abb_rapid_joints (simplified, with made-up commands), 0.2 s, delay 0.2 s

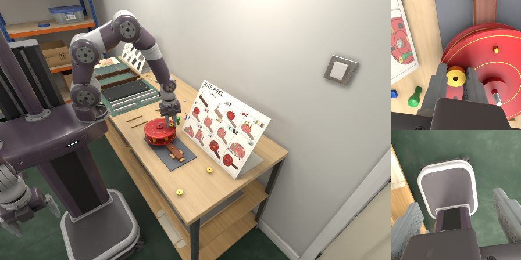R joints -17 16 33 116 0 14 17, 334 -103 100, 0 0 -100, 0 -100 0, 94. L joints 74 16 38 104 0 21 -90, 149 500 100, 0 0 -100, -28 -96 0, 24. Torso joints 725. Base. Camera 896 93 755, -62 46 -64, 60 80 0
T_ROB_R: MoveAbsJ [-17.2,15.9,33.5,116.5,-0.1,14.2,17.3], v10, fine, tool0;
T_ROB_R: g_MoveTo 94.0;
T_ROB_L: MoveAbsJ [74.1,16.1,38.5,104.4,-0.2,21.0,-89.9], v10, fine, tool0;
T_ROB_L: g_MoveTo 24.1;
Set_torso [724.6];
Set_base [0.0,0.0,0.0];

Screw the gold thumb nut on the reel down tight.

T_ROB_L: MoveAbsJ [74.1,16.3,38.4,104.5,0.0,20.8,-142.4], v10, fine, tool0;
T_ROB_L: g_MoveTo 0.0;
Set_base [0.1,0.0,0.0];
